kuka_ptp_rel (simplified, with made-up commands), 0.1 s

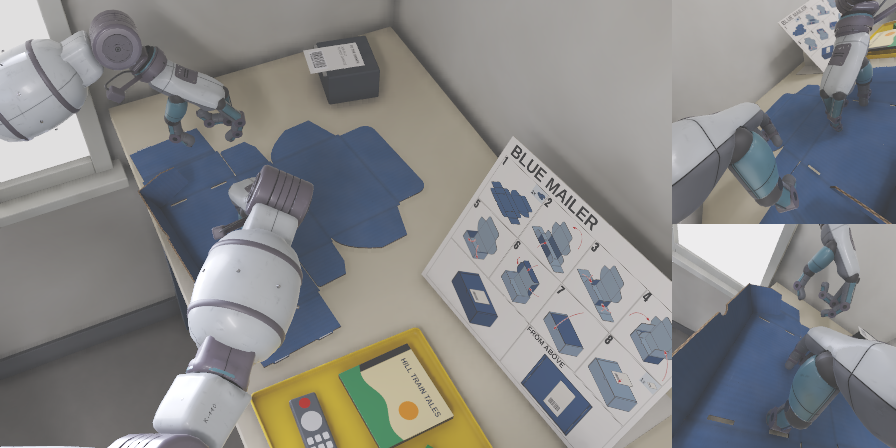R joints 52 13 -46 75 60 -68 -39, 716 77 22, 0 0 -100, 27 96 0, 52, tips 22 8 153, 21 106 154, 8 54 92. L joints 38 30 -14 89 52 -71 -20, 752 268 97, 4 -8 -100, -83 55 -8, 35, tips 23 -20 142, 23 -96 143, 8 -54 93. Torso joints 554. Base. Camera 300 -715 1141, 38 50 -77, 80 -61 0

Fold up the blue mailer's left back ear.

R: PTP_REL {A1 -0.01, A2 0.01, A3 0.00, A4 0.05, A5 -0.01, A6 -0.01, A7 0.02}
R: GRIP(52.7)
L: PTP_REL {A1 0.81, A2 0.27, A3 -0.39, A4 -1.67, A5 2.24, A6 -0.22, A7 -4.02}
L: GRIP(27.6)
L: SET_index({index_x 0.3, index_y 0.5, index_z -1.8})
L: SET_middle({middle_x -0.8, middle_y 0.0, middle_z -1.1})
